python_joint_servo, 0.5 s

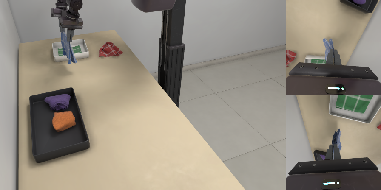R joints 87 49 -93 96 -64 0 33, 553 -161 236, 20 29 -94, -94 -20 -26, 3. L joints 100 12 -110 91 -64 -5 87, 532 -13 236, 28 -8 -96, 95 16 26, 2. Torso joints 847. Base. Camera 634 1334 803, -30 -74 -60, -93 37 0
right.servo_j([1.511, 0.847, -1.630, 1.668, -1.113, 0.005, 0.572])
right.gripper.move(0.003)
left.servo_j([1.753, 0.213, -1.924, 1.580, -1.119, -0.090, 1.517])
left.gripper.move(0.002)
torso.move(0.847)
base.move(0.000, 0.000, 0.000)

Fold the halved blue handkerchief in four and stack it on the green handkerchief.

right.servo_j([1.510, 0.847, -1.628, 1.668, -1.114, 0.003, 0.580])
left.servo_j([1.754, 0.213, -1.924, 1.579, -1.119, -0.089, 1.515])
left.gripper.move(0.003)
